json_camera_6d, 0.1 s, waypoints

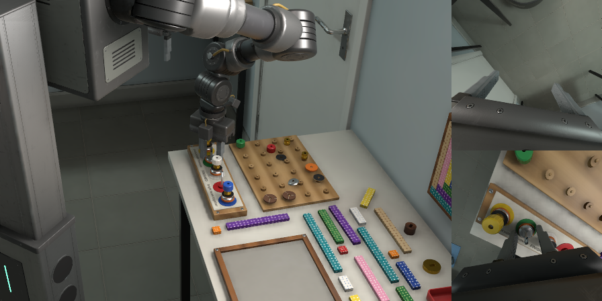R -39 14 1677, -3 83 56, 87 30 -38, 39. L -231 -302 1904, -4 82 57, -88 -30 37, 110. Camera 1010, 3 -82 -57
{"right": {"position": [-0.039, 0.014, 1.677], "rotation": [0.483, -0.480, 0.732, 0.875, 0.297, -0.383], "gripper": 0.039}, "left": {"position": [-0.231, -0.302, 1.904], "rotation": [-0.475, 0.486, -0.734, -0.879, -0.296, 0.374], "gripper": 0.110}}

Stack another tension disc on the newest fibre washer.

{"right": {"position": [-0.038, 0.013, 1.677], "rotation": [0.484, -0.484, 0.729, 0.875, 0.301, -0.380], "gripper": 0.042}, "left": {"position": [-0.231, -0.302, 1.905], "rotation": [-0.475, 0.486, -0.734, -0.879, -0.296, 0.374], "gripper": 0.110}}
